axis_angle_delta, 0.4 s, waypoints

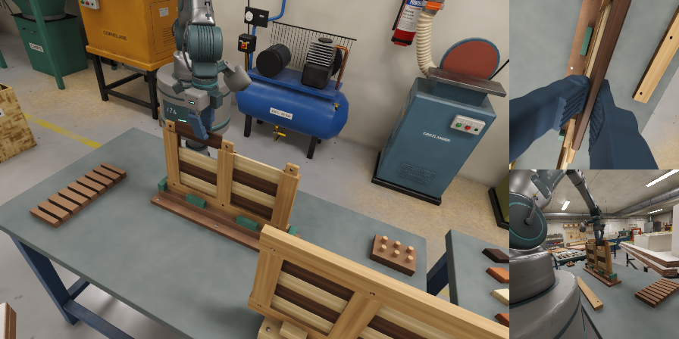R 521 356 1079, 0 0 -100, -100 4 0, 7. Base. Camera 1137 716 1535, -74 -24 -63, -39 92 10

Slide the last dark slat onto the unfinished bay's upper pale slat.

position: 0.0 0.1 -2.8; rotation: 0.37 -0.72 -0.58 0.4; gripper: 0.0
base: 0.0 0.0 0.0
